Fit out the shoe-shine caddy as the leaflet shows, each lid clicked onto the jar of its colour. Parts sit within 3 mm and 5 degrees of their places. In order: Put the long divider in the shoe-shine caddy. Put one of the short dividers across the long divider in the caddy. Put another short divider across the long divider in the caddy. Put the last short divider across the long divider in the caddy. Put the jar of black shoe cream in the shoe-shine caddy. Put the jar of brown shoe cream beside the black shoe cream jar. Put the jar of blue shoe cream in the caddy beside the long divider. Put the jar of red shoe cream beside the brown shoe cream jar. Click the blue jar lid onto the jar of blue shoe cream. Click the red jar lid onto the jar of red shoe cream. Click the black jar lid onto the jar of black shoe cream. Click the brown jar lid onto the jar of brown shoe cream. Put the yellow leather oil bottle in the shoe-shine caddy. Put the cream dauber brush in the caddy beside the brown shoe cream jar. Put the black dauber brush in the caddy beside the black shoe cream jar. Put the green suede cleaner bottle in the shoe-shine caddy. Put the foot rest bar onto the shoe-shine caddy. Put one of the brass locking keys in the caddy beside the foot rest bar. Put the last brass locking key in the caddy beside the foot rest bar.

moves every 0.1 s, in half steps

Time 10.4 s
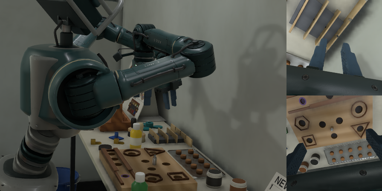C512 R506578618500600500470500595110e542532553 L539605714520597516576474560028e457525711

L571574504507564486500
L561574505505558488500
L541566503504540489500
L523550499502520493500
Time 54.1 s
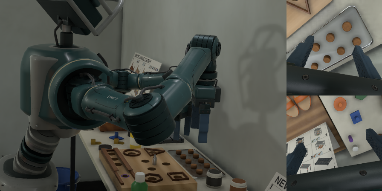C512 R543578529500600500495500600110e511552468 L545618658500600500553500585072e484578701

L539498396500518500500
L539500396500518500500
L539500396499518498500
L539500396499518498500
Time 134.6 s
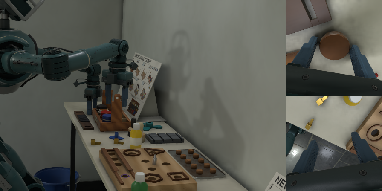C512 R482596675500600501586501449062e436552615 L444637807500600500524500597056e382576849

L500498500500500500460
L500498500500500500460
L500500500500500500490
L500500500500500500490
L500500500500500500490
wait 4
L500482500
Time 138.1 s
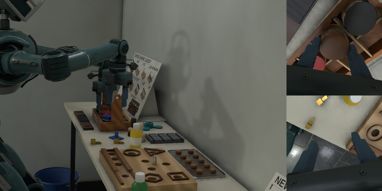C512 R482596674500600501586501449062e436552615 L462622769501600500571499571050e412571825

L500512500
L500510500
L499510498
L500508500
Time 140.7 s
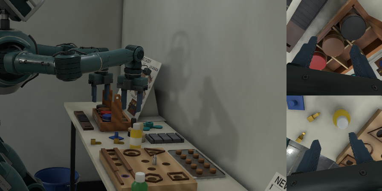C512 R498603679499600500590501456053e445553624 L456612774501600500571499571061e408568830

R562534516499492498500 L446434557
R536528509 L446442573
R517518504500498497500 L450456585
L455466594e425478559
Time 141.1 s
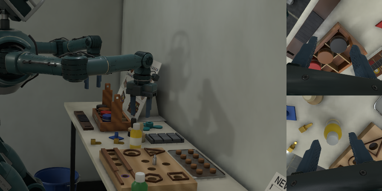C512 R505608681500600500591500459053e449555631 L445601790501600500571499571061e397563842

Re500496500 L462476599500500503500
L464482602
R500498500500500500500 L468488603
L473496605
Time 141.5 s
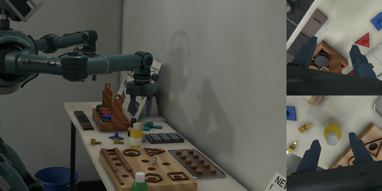C512 R505608681500600500591500459053e449554631 L438597811501600500571500571061e380561852

L475498606
L475500606
L480500589
L486500565
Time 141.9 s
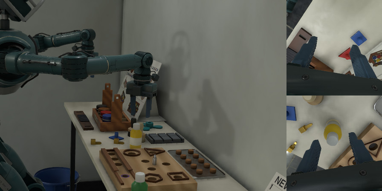C512 R505607681500600500591500459053e449554631 L433597831500600500571500571061e365561857

L492500538
L497500515
L500500503500500500500
hold
L500500500
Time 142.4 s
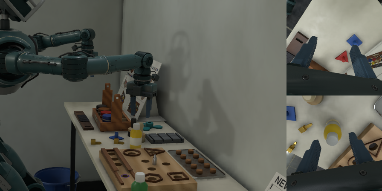C512 R505608681500600500591500459053e449554631 L432597835500600500571500570061e363561857

R495506497
R490514490
R484524487
R484532487
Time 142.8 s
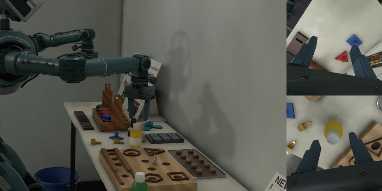C512 R503611679500600500591500459053e448555629 L432597835500600500571500570061e363561857

R488536492
R496536495
R499532498
R500528500
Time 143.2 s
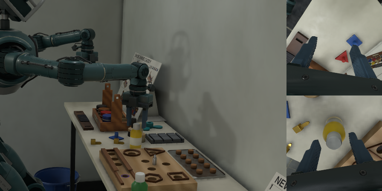C512 R502618678500600500591500459053e447558627 L432597835500600500571500571061e363561857

R500518500
hold
R500502500
R500500500500500500460
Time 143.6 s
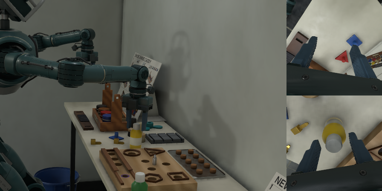C512 R502620678500600500591500459053e447559627 L432597835500600500571500571061e363561857

R500500500500500500460
R500500500500500500460
R500500500500500500460
hold
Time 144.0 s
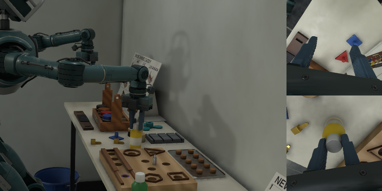C512 R502620678500600500591500459027e447559627 L432597835500600500571500570061e363561857

hold
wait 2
R503490503
R509478511
R524460529
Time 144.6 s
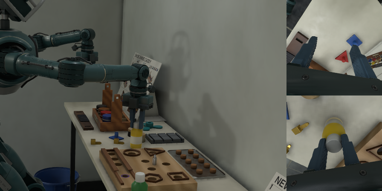C512 R502618679500600500591500459026e447558628 L432597835500600500571500570061e363561857

R541448547500502500500
R554436559
R557434567500502500500
R551434575
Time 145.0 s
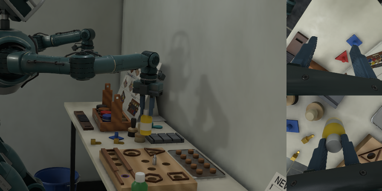C512 R513606691499600500590501457026e455554642 L432597835500600500571500570061e363561857

R539438582500504497500
R514448592500504497500
R486462597500504500500
R459478598500504500500
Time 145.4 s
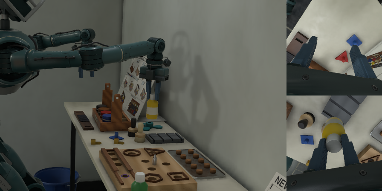C512 R517596707500600500590500456026e460549660 L432597835500600500571500570061e363561857

R440490594502504499500
R431498590502504499500e502488524
R430500588e501490530
R430500588500504500500
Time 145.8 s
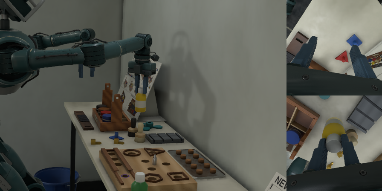C512 R503594729501600501588499453026e460547667 L432597835500600500571500570061e363560857

R427500588501504502500
R429500587501504502500
R429502587500504500500
R434510583
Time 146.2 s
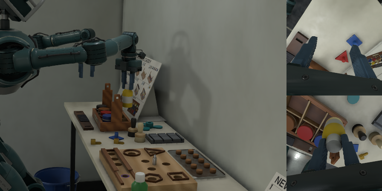C512 R487594747501600501587500450026e460546677 L432597835500600500571500570061e363560857

R443520573500502500500
R463530546501502502500
R482532522
R495522507
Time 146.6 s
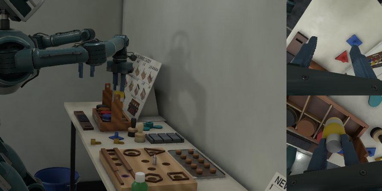C512 R479600758500600501586500449026e459549685 L432597835500600500571500570061e363560857

hold
hold
hold
R503514497
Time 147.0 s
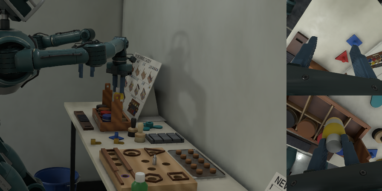C512 R479601758500600501586500449026e459549685 L432597835500600500571500570061e363560857

R507530496
R507544496
R507546496
R505548496
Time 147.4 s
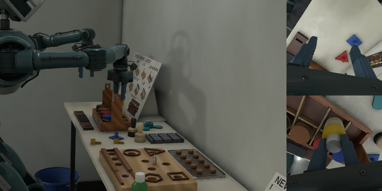C512 R480610758500600501586500449026e460553685 L432597835500600500571500570061e363560857

R502548499
R500538500
R500524500
R500510500
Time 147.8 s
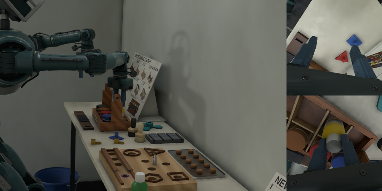C512 R480617757500600501586500449026e460557684 L432597835500600500571500571061e363560857

R500504500
hold
hold
R500502500500500500513
hold
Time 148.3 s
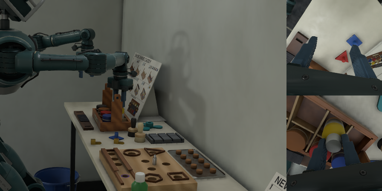C512 R480617757500600501586500449032e460558685 L432597835500600500571500570061e363560857

hold
hold
R500490500
R500472500
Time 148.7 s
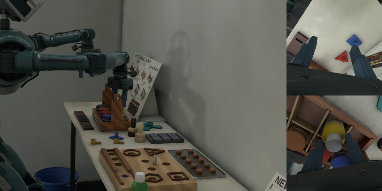C512 R480617758500600501586500449039e460557685 L432597835500600500571500571061e363560857

R508456494502500499513
R520450481
R542460463
R564474445498498501500
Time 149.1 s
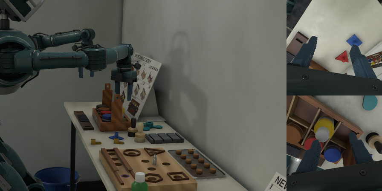C512 R486607752501600501586500449052e460553681 L432597835500600500571500570061e363560857

R572490430
R573500422
R565506415499498498500
R554508409
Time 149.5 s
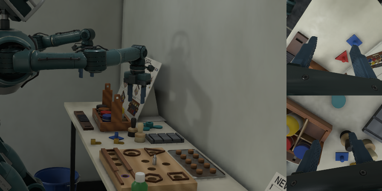C512 R501607735501600501587500450052e461553673 L432597835500600500571500570061e363560857

R542512403500498500500
R530516398500496500500
R520520398
R511522403497498500500
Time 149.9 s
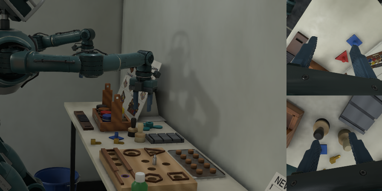C512 R507610717501600501588500452052e460555657 L432597835500600500571500570061e363560857

R505524424
R502526455
R499520480
hold
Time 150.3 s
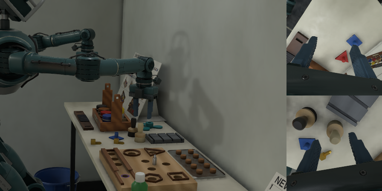C512 R507615705500600500588500452052e458557649 L432597835500600500571500571061e363560857

hold
hold
R496508493
R491516486
R491526486
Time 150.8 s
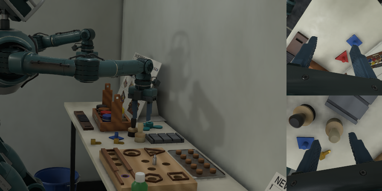C512 R506617704500600500588499452052e457558647 L432597835500600500571500570061e363560857

R496530493
R497534497501498502500
R499532498e500506500
R500530500
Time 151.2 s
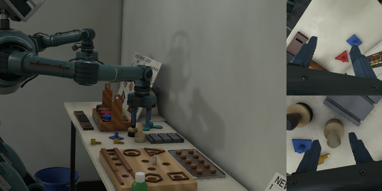C512 R506624703500600500588500453052e457560646 L432597835500600500571500570061e363560857

R501524502
R500514500
R500504500
L500500500
R500500500500502500460
